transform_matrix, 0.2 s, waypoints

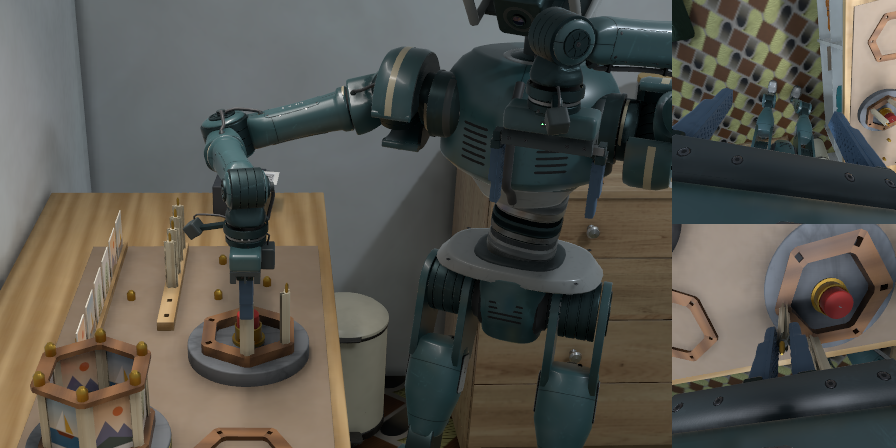R 419 -345 139, 1 -1 -100, -91 -42 0, 14. L 486 113 439, 0 0 -100, 0 -100 0, 110. Base. Camera 1663 298 934, -84 -33 -42, -38 93 2
right matrix: 0.423 -0.906 0.005 0.419 -0.906 -0.423 -0.007 -0.345 0.008 -0.002 -1.000 0.139; gripper: 0.014
left matrix: 1.000 0.001 0.001 0.486 0.001 -1.000 -0.001 0.113 0.001 0.001 -1.000 0.439; gripper: 0.110
base: 0.000 0.000 0.000

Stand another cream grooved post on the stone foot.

right matrix: 0.423 -0.906 0.005 0.419 -0.906 -0.423 -0.007 -0.345 0.009 -0.002 -1.000 0.139; gripper: 0.036
